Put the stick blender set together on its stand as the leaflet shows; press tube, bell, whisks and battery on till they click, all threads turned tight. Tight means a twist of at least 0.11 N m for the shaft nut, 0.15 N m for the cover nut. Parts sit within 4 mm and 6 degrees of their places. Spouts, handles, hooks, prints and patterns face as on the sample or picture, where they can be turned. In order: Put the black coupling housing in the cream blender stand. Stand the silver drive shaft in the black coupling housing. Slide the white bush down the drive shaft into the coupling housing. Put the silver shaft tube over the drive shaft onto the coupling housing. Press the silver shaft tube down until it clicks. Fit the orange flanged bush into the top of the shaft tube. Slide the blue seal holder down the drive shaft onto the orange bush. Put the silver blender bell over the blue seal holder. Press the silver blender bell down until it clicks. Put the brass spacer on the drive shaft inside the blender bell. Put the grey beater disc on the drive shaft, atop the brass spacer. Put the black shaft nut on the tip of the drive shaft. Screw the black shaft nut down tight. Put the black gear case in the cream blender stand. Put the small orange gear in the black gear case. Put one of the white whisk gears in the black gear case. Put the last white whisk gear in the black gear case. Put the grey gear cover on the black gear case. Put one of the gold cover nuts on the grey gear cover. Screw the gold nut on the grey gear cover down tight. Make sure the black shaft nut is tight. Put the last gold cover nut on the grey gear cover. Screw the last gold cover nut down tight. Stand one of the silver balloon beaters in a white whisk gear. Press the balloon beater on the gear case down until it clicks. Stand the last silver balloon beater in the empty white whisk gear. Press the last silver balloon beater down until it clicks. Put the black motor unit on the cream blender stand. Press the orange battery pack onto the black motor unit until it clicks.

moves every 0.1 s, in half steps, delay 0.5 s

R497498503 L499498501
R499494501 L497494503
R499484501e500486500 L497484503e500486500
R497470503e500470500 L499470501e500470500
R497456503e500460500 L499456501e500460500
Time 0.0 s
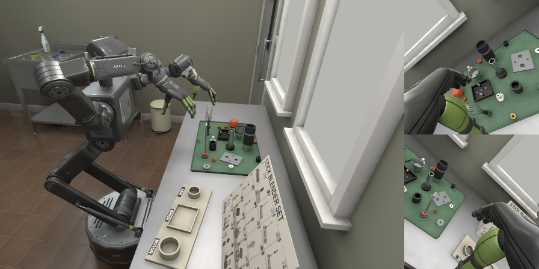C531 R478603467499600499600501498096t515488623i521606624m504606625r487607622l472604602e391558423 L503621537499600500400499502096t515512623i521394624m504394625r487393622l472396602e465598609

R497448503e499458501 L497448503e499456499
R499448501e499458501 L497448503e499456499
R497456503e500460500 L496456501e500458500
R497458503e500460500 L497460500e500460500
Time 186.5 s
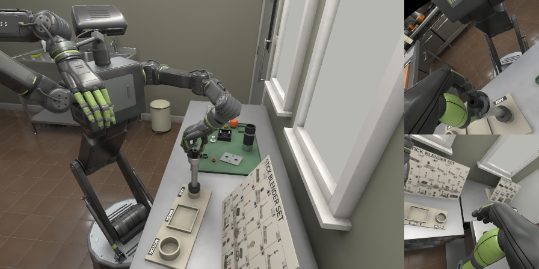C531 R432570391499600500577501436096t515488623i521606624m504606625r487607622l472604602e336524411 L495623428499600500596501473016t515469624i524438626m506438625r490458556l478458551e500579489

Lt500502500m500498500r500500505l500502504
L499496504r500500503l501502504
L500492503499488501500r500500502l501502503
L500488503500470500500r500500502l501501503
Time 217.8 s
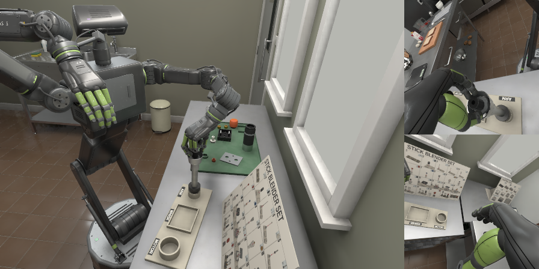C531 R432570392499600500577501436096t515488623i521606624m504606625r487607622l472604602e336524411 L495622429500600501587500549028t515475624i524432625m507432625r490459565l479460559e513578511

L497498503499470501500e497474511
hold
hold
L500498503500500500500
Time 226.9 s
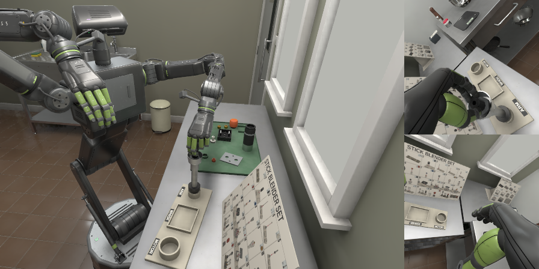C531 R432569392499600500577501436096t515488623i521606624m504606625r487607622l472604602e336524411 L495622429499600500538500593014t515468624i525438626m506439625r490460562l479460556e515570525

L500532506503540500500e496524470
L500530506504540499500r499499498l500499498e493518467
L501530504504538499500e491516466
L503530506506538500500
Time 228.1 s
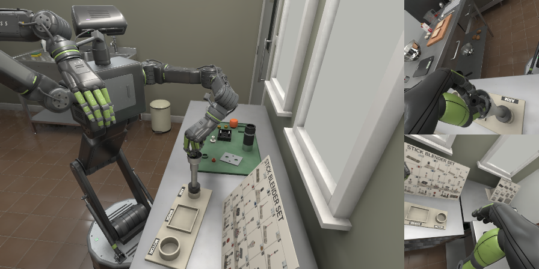C531 R432569392499600500577501436096t515488623i521606624m504606625r487607622l472604602e336524411 L495623429498600500592502538010t527467624i524437626m505445622r490457555l478458551e511579507

L501526504501540499500
L503524506501540499500
L503524506501538499500
L501524504501536499500
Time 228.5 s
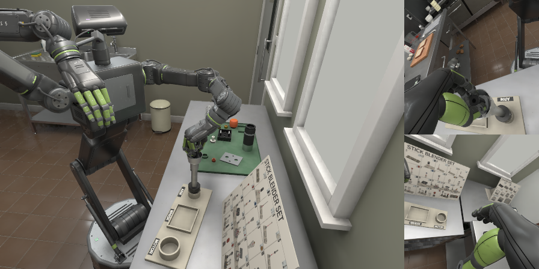C531 R432569392499600500577501436096t515488623i521606624m504606625r487607622l472604602e336524411 L495624428498600500599502511009t528466624i524437626m505447621r490457555l478458551e507580499

L503524503501522499500
hold
L504522504500502500500
L504522504500502500500
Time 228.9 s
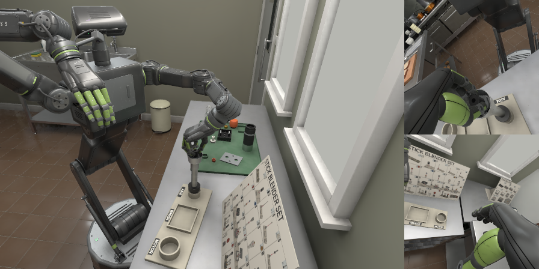C531 R432569392499600500577501436096t515488623i521606624m504606625r487607622l472604602e337525411 L495624429499600501599501483008t529466623i524437626m505448620r490457555l478458551e502579491

hold
hold
L503510503t493480493i498513496m500501500
L503500503t497493498i499505499
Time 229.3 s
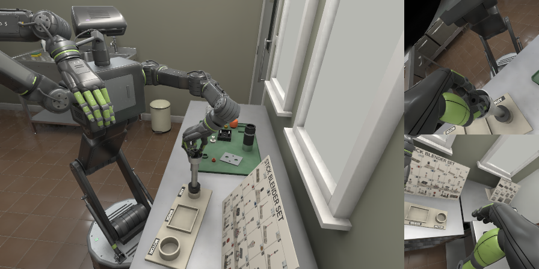C531 R432569392499600500577501436096t515488623i521606624m504606625r487607622l472604602e337525411 L495624429499600501596501471008t529466623i524437626m505449620r490457555l478458551e500579488

L500500503t500501500i500499500m500499500
Lt500503500i500497500m500497500
L499500504t500504500i500495500m500495500
Lt492508501i500494499m500487503r500502504l501502503
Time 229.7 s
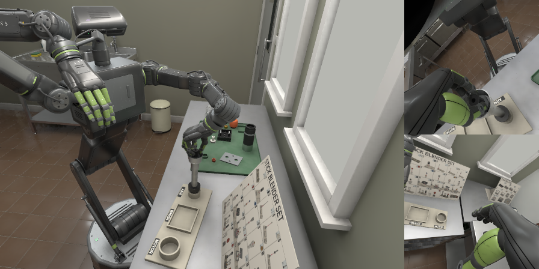C531 R432569392499600500577501436096t515488623i521606624m504606625r487607622l472604602e337525411 L495624429499600501595501470008t529466623i524437626m505448620r490457555l478458551e500579488

Lt487508501i500497499m501484504r500501503l500501503
Lt488504500m501486504r500502507l501502505
Lt492502500i500501500m501495502r500501504l500501503
Lt494501500
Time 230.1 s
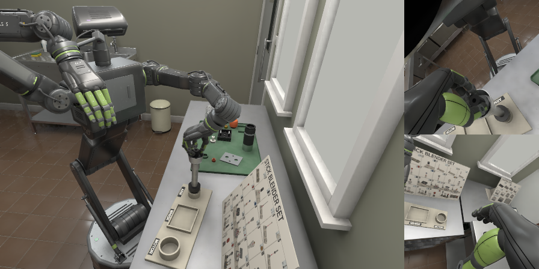C531 R432570391499600500577501436096t515488623i521606624m504606625r487607622l472604602e336525412 L495624429499600501595501470013t530468624i524434626m505447620r490457555l478458551e500579488

L500490503t495501500r500500502l500500502
L500482503t496501500m500501500r500500502
L497484503t500500501r500500502
Lt502500500r500500502l500500502
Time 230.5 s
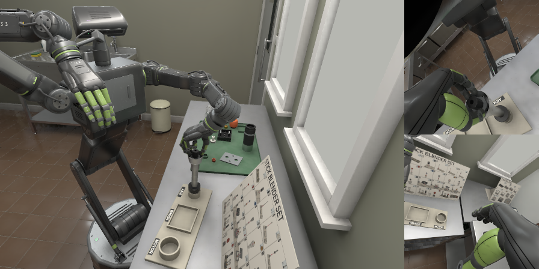C531 R432570392499600500577501436096t515488623i521606624m504606625r487607622l472604602e336525412 L495624429499600501595501470029t518475624i524431625m506430625r490459561l479460555e500579488

L499498504r500500502
hold
Ll501501501
hold
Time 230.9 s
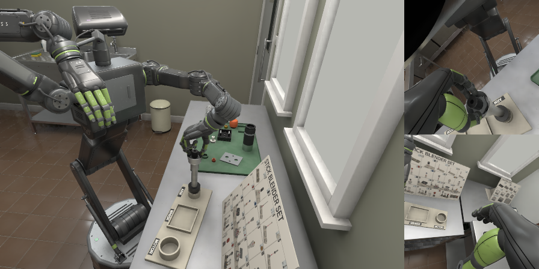C531 R432570392499600500577501436096t515488623i521606624m504606625r487607622l472604602e336525412 L495622428499600501595501470029t513475624i524431625m506431625r490459564l478460557e500578488

L500486503
L499466504
L503450514t500512500i500487500m500487500e501468507
L509446531501500499500t500524500i500475500m500475500
L523458554t500529500i500471500m500471500
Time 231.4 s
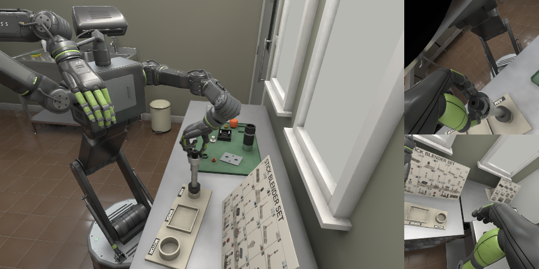C531 R432570392499600500577501436096t515488623i521606624m504606625r487607622l472604602e336525412 L495622429499600501595501470029t515475624i524431625m506431625r490459566l479461560e500578488

L537486579503502500500
L547506595503504500500e547502580
L550518597504504499500e540496582
L548524596504504499500e533498581
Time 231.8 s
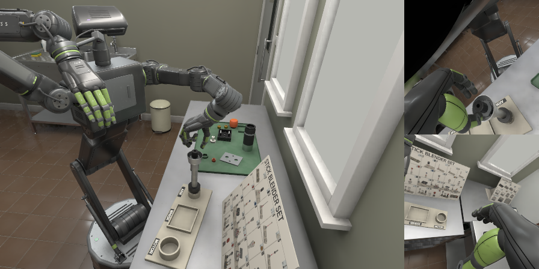C531 R432569391499600500577501436096t515488623i521606624m504606625r487607622l472604602e336524411 L496613431500600502595501470051t515486624i524419626m506419625r490459566l479461560e501572490

L544530595506504500500e526498576
L543532593506504500500e520500573
L541534595503504500500e517504576
L540538593504504499500e510498575
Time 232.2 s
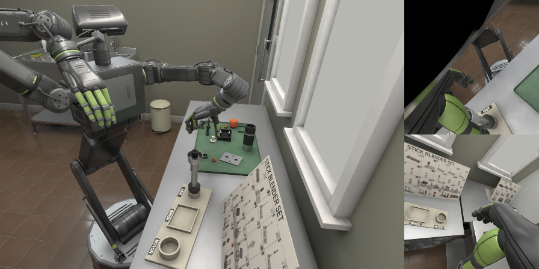C531 R432570392499600500577501436096t515488623i521606624m504606625r487607622l472604602e336524411 L506613450501600504595500468091t515506624i524400626m506400625r490459566l479461560e510572507

L537540593504504499500e506498571
L536540595504504499500e504508569
L534542593504502499500e502516569
L530544592504500499500e499506561
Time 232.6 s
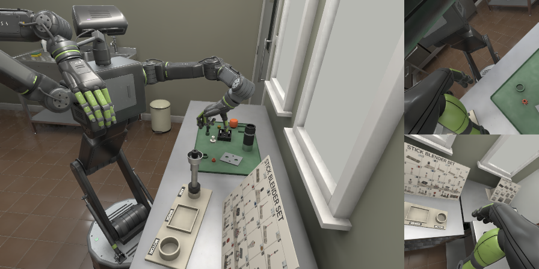C531 R432570392499600500577501436096t515488623i521606624m504606625r487607622l472604602e336524411 L516620470501600506594501465091t515506624i524400626m506400625r490459566l479461560e516572525

L529546593504500499500e495504562
L527544592503498497500e495512559
L526548593504496499500
L522548592504494499500
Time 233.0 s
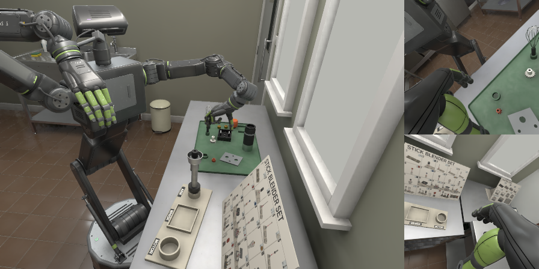C531 R432569392499600500577501436096t515488623i521606624m504606625r487607622l472604602e336524411 L524629490503600509593501463091t515506624i524400626m506400625r490459566l479461560e517573541

L520548593504492499500
L519548592504490499500
L519550592504488499500
L514548590504486499500e482514544
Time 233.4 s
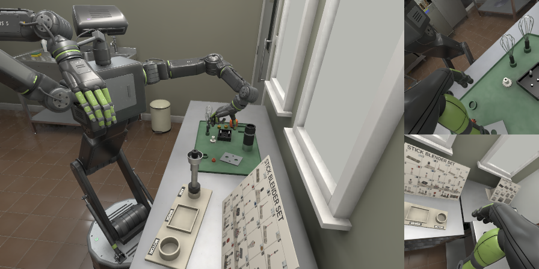C531 R432569392499600500577501436096t515488623i521606624m504606625r487607622l472604602e336524411 L530640511503599511593501464091t515506624i524400626m506400625r490459566l479461560e515576555

L510544583503484497500e485516541
L507536569503484497500
L502524549503488500500
L497512531503492500500
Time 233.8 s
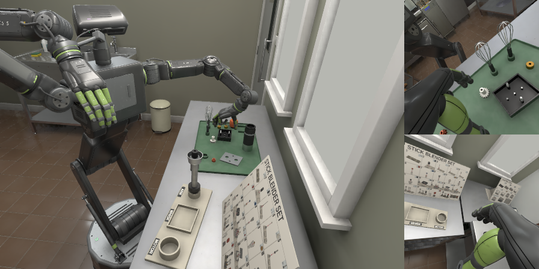C531 R432569392499600500577501436096t515488623i521606624m504606625r487607622l472604602e336524411 L535652531503599514596501472091t515506624i524400626m506400625r490459566l479461560e512581567

hold
L497498500
hold
hold
